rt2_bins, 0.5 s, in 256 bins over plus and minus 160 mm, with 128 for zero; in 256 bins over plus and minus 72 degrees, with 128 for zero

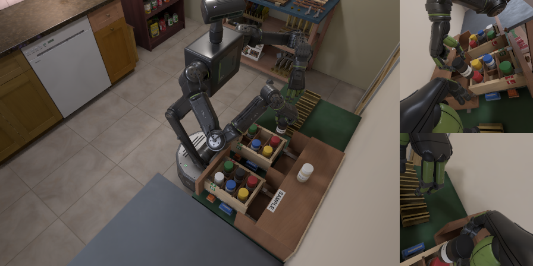R 481 -71 259, 2 0 -100, 79 62 2, 35, tips 15 20 125, 25 70 126, 7 70 125, -10 42 57, -22 41 51. L 419 94 264, 0 -1 -100, -43 90 -1, 49, tips 15 -15 124, 24 -79 125, 6 -79 125, -10 -40 66, -22 -39 59. Base. Camera 662 -938 1213, -38 48 -79, 79 61 -1

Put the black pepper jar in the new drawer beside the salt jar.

0 80 113 99 128 128 138 202 128 128 128 128 128 128 128 128 128 128 128 128 128 128 128 128 128 128 128 128 128 126 128 128 128 128 128 128 128 128 128 128 128 128 128 128 128 128 128 128
